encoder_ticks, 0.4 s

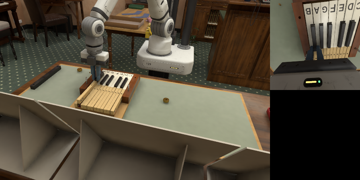R joints 25 30 107 1 42 -26, 532 -220 87, 3 0 -100, 0 100 0, 10. Torso joints 513. Base. Camera 1230 125 529, -81 -19 -55, -25 97 4
2336,2386,3260,2062,2529,1747,10,513,0,0,2048

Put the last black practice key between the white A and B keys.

2335,2400,3257,2057,2526,1748,0,513,0,0,2048
